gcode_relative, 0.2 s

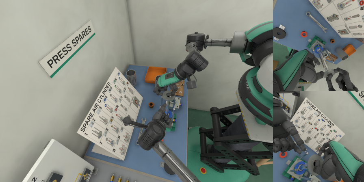R 448 50 233, -1 0 -100, 100 5 -1, 7, tips 17 31 106, 18 61 108, 6 45 63, -10 43 57, -22 41 51. L 441 122 226, -21 -98 -6, -2 -5 100, 12, tips 15 -27 124, 15 -66 126, 6 -43 74, -10 -41 66, -22 -39 59. Base. Camera 426 465 729, 25 -63 -74, -96 -26 -10

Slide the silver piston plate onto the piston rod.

T1 G91 G1 X0.0 Y0.0 Z0.0 A0.0 B0.0 C0.0 S5.0
T1 M100 (thumb) -0.5 -1.7 1.1
T1 M100 (index) -0.9 1.0 0.7
T1 M100 (middle) 0.0 -1.1 2.3
T1 M100 (ring) 0.3 -0.8 1.8
T1 M100 (little) 0.8 -0.6 1.1
T2 G91 G1 X0.0 Y0.0 Z0.0 A0.0 B0.0 C0.0 S12.9
